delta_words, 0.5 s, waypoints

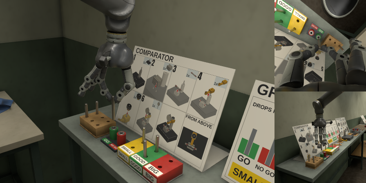R -75 316 794, -8 100 3, -93 -9 35, 5, tips 0 -16 176, 30 100 175, 0 12 178, -30 99 175. Camera 481, 0 36 93, 100 -1 0

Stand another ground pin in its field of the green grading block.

R down 37 tipaway 0 close 5t500508497i500500500m500488495r500500500
